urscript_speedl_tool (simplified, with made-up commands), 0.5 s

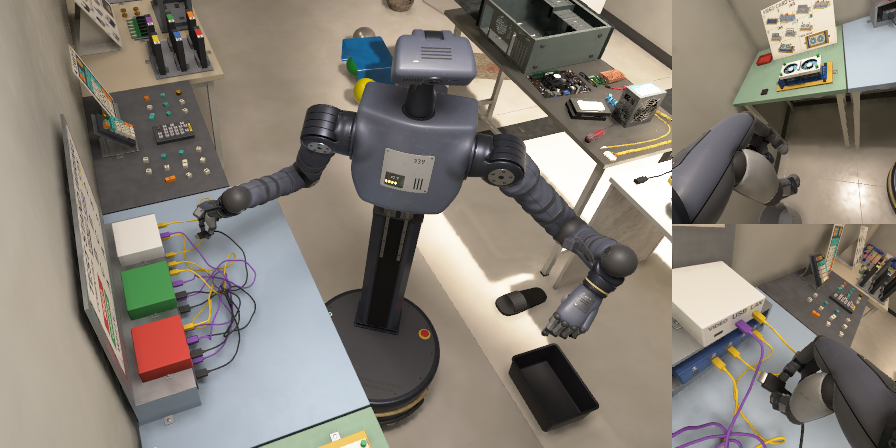R -318 1275 1113, -17 97 -14, -62 1 78, 6, tips 16 33 124, 15 63 126, 7 45 63, -10 43 56, -22 42 51. L 566 1130 730, -16 98 12, 61 0 79, 16, tips 15 -25 124, 15 -70 125, 6 -43 74, -10 -40 66, -21 -39 60. Base. Camera 1423, 4 74 67, 100 -5 0

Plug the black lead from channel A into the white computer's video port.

right: speedl(in_tool([0.026, 0.027, 0.018, -0.08, 0.01, 0.32]), a=5)
right: rq_move(255)
right: set_thumb([0.000, 0.000, 0.000])
right: set_index([0.000, 0.000, 0.000])
right: set_middle([0.000, 0.000, 0.000])
right: set_ring([0.000, 0.000, 0.000])
right: set_little([0.000, 0.000, 0.000])
left: speedl(in_tool([0.000, 0.000, 0.000, 0.00, 0.00, 0.00]), a=5)
left: rq_move(211)
left: set_thumb([0.000, 0.000, 0.000])
left: set_index([0.000, 0.000, 0.000])
left: set_middle([0.000, 0.000, 0.000])
left: set_ring([0.000, 0.000, 0.000])
left: set_little([0.000, 0.000, 0.000])
set_base([0.000, 0.000, 0.000])
